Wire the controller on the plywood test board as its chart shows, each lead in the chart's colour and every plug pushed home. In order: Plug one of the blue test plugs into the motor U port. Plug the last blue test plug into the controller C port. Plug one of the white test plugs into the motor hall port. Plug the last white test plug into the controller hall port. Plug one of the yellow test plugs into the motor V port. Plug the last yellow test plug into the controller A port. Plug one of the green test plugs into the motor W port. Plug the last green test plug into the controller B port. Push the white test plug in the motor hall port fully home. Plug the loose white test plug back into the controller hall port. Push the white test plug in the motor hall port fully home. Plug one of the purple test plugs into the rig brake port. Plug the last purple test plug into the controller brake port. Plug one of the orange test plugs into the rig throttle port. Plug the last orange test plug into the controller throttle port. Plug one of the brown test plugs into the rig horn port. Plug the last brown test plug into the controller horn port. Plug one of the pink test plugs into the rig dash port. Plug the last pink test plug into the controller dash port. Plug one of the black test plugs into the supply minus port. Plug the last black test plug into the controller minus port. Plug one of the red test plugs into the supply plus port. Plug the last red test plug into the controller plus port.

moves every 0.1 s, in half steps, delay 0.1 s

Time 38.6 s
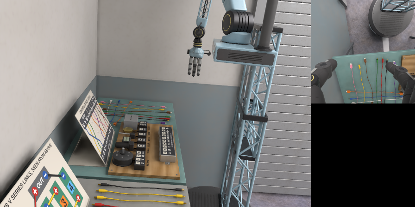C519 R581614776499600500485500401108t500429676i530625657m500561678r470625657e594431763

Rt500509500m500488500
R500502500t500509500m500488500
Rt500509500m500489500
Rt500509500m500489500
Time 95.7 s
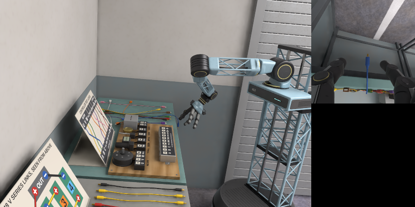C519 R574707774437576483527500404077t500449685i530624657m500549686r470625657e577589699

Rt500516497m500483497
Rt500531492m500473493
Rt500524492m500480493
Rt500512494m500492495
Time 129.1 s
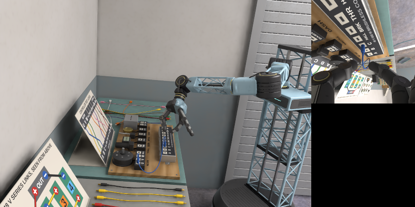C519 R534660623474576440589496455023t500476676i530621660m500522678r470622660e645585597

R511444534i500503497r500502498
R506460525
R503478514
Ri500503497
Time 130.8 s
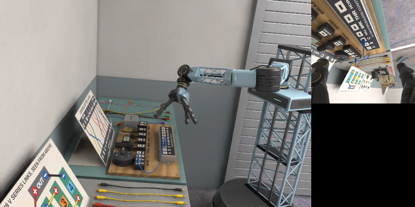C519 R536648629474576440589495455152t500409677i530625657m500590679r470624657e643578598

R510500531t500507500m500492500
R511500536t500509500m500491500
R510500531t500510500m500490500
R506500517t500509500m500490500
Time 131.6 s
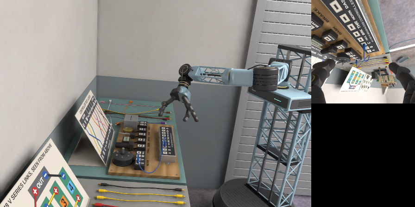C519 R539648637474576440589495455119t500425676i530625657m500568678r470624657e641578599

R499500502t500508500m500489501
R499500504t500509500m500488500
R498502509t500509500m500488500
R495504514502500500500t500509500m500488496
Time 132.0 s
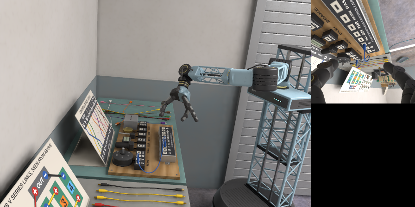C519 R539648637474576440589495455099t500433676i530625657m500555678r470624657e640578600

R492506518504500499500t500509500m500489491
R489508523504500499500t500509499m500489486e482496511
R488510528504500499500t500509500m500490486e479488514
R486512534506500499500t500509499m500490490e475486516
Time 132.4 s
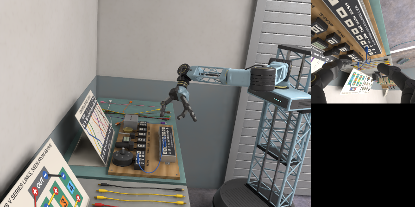C519 R537650641475577442589496455074t500442676i530625657m500540670r470624657e637578601

R485514541508498500500t500510495m500490496e472488519
R484514545508498500500t500511490m500491499e468488522
R484514551508500498500t500512485m500495500e465490525
R485516555508500498500t500511486m500497500e464486528
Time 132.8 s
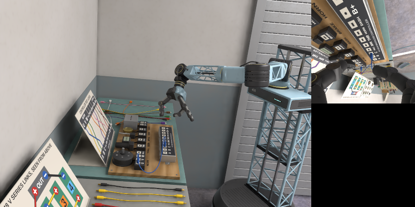C519 R534653649475580445590498456050t500455672i530625657m500528660r470624657e631575606

R484516560510498498500t500510491e459486533
R481516564510498498500t500508496e457486535
R482518568512496497500t500506499e458484537
R485516572512496497500t500505501e458482539
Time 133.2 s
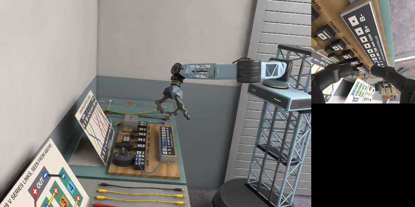C519 R531656662477584450590499457034t500468657i530625657m500525660r470624657e622573613

R486514576512496497500t500504501e455486544
R485516580512496497500e454482548
R486516584512494497500e453480553
R489514587512494499500e457480552
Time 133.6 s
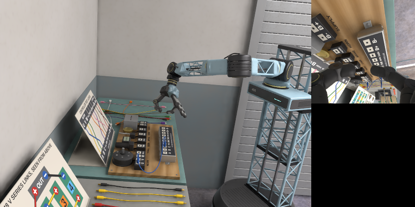C519 R528660679481588456592500460029t500473658i530625657m500525660r470624657e612569622

R491512589512492499500e458484554
R492512591512492497500e459482558
R492508593512492497500e460478562
R495508594514492497500e462478563
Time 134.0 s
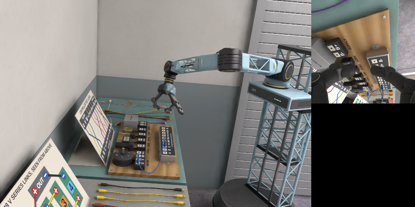C519 R525663698485591462594502466028t500473658i530625657m500525660r470624657e602565635

R496506594514490497500e464476564
R499506595512490497500e466482564
R499502597512490499500e469480565
R502502598512490499500e471480567
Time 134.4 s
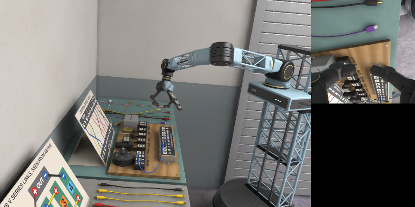C519 R525665718489594469596502474028t500473658i530625657m500525660r470624657e594560650

R503500596512488499500e474480568
R505498596510488498500e478480567
R507496595510488498500e480482567
R509496595512488499500e483480564
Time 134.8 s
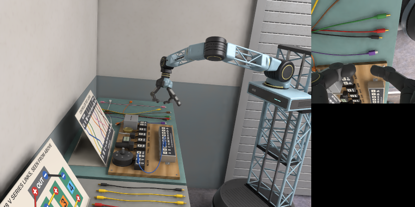C519 R525665737492596475598503482028t500473658i530625657m500525660r470624657e588556665

R509494593512488499500e487478563
R510492588510490498500e489480563
R511492586510490498500e490484560
R511490584510488500500e493484555
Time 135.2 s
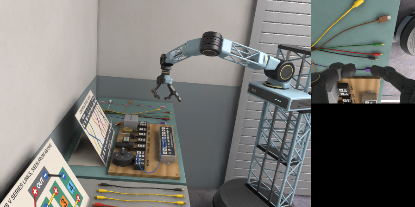C519 R528664760496598482600502492028t500473658i530625657m500525660r470624657e585552680

R511490578508488500500e495486553
R513490575508490500500e496486550
R513490571508492500500e497486548
R513490567508492498500e499486546
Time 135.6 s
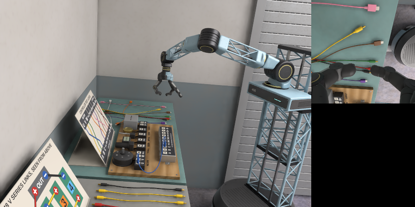C519 R530663775498599487600502500028t500473658i530625657m500525660r470624657e583548692

R511490561508492498500e500488541
R512490555506492500500e501488537
R513492550506492500500e501490531
R511490545506494499500e501492529
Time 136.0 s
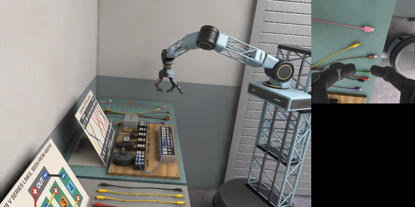C519 R533660791499600492600501507028t500473658i530625657m500525660r470624657e583546701

R507492537504496499500e502494524
R506494532504496499500e503494520
R506494525
R504494517502498500500
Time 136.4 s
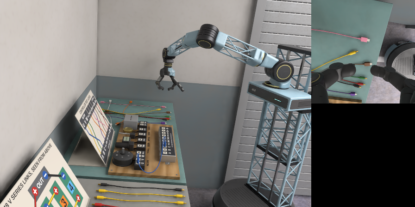C519 R535659799500600495599500511028t500473658i530625657m500525660r470624657e583544707

R503498512502498501500
hold
hold
hold
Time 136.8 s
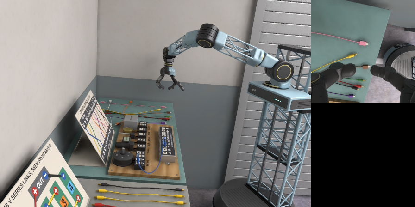C519 R536658802500600496599500513028t500473658i530625657m500525660r470624657e584544709

B502500500
B509500500
B519500500
B529500500
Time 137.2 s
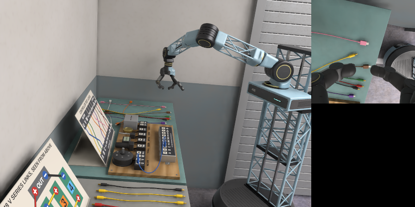C519 R535658802500600496599501513028t500473658i530625657m500525660r470624657e582544708

B537500500
B545500500
B553500501
B559500501
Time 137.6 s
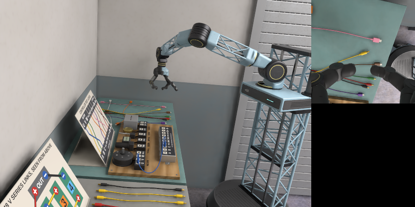C519 R520658795500600496599501513028t500473658i530625657m500525660r470624657e568544702

R500500498 B563500500
B567500500
B569500500
B570500500
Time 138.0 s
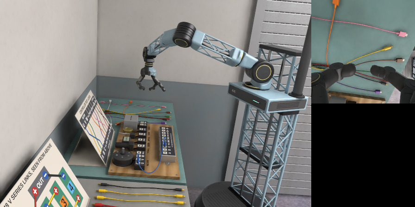C519 R496658784500600496599501513028t500473658i530625657m500525660r470624657e544544691

B569500501
B567500501
B564500500
B559500500
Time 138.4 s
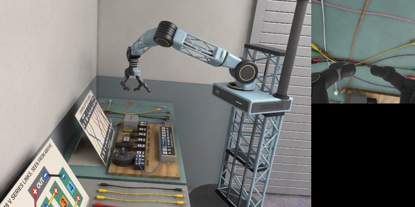C519 R468658772500600497599500513028t500473658i530625657m500525660r470624657e517544679

B552500500
B545500500
B537500500
B529500501
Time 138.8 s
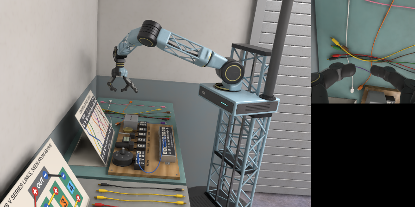C519 R447658763500600497599500513028t500473658i530625657m500525660r470624657e495544670

B519500501
R502498501500500500500 B509500500
hold
hold
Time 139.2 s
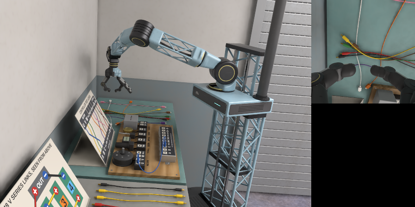C519 R439658759500600497599500513028t500473658i530625657m500525660r470624657e487544666

hold
R496504517502500500500
R493510541503500497500
R487516565505500497500
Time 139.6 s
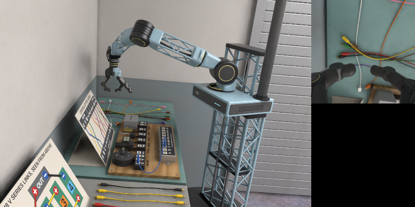C519 R439658760501600497599500513028t500473658i530625657m500525660r470624657e487545667

R483520580509498496500
R480524595511498495500
R478526604511498495500
R478528610512498497500
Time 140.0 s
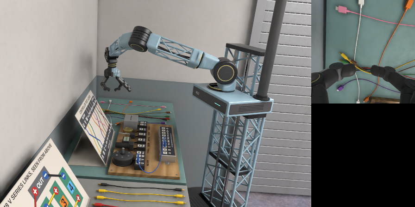C519 R436662777505600503599495514028t500473658i530625657m500525660r470624657e485555679

R478530610514500497500
R477530609514500497500
R478536602512498497500
R486548576508498500500
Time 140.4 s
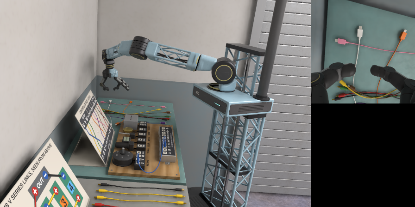C519 R431668801509599511598489514028t500473658i530625657m500525660r470624657e485571699

R492558541506498501500
R495552514
R497540503
R500522502
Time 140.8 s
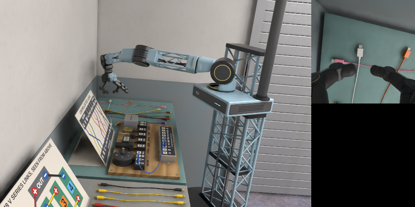C519 R429680812511598515598487515028t500473658i530625657m500525660r470624657e488583711

hold
hold
hold
hold
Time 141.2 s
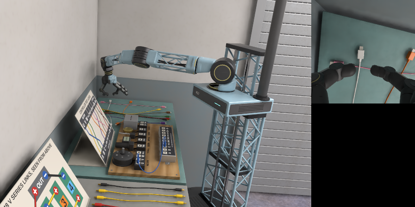C519 R429682812510598516598488514028t500473658i530625657m500525660r470624657e488585711

R499512513500502500500
R498526527500506500500
R498542542500508500500
R496548544500506502500
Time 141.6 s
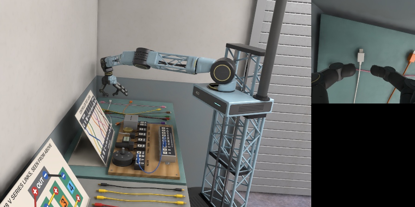C519 R429685815511598516598487512028t500473658i530625657m500525660r470624657e490588716

R499546531500504502500
R500536516
R499520504
R498506500
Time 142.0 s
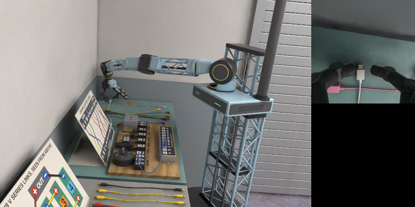C519 R429694822511598515599487509028t500473658i530625657m500525660r470624657e498600729

hold
hold
hold
R500502500498502500500
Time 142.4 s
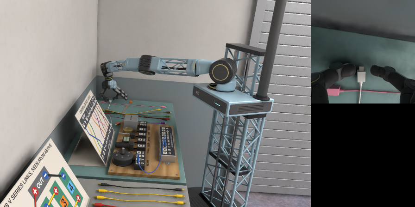C519 R428695822511598515599488509028t500473658i530625657m500525660r470624657e498600729

R500506502
R501510504
R500508500
R500498500
